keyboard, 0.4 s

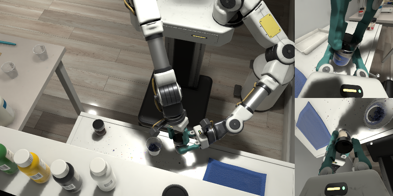R 74 906 390, 18 93 -32, -79 33 52, 40. L 80 940 377, -95 14 -29, -22 36 91, 39. Camera 1029, -3 86 52, 100 3 0

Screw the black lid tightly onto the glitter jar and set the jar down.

R> z11 L> x38
